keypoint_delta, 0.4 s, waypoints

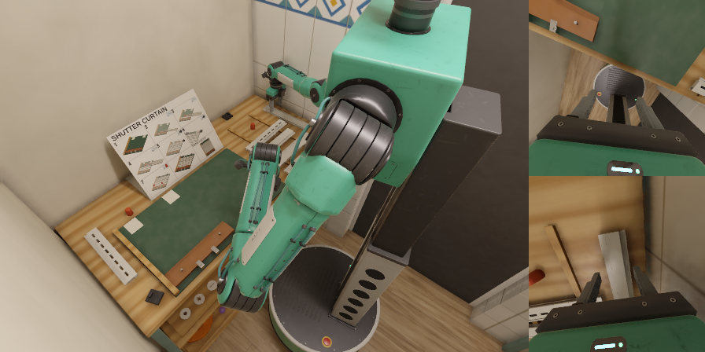R 62 934 1319, 1 100 0, 63 0 78, 60. L 6 813 611, 0 100 0, 45 0 89, 74. Base. Camera 980, 0 75 66, 100 0 0

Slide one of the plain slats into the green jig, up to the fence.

R501533501496499496505499507 L500500500 B500500500
